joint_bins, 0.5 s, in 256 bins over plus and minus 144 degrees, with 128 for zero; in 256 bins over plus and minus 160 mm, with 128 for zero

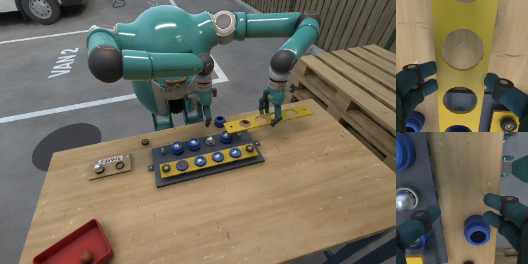R joints 111 21 -88 111 95 -73 -68, 280 85 923, 0 0 -100, -100 1 0, 50, tips 0 -34 145, 12 33 147, -12 33 146. L joints 61 86 -49 123 -88 87 52, 366 320 937, -2 1 -100, 100 0 -2, 52, tips 0 34 145, 12 -35 146, -12 -35 146. Torso joints 473. Base. Camera 924 -73 1493, -70 14 -70, 24 97 -5

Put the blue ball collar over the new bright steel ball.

128 125 128 126 128 128 129 102 128 128 128 128 128 128 128 128 128 127 130 128 127 129 127 125 74 128 128 128 128 128 128 128 128 128 128 128 128 128
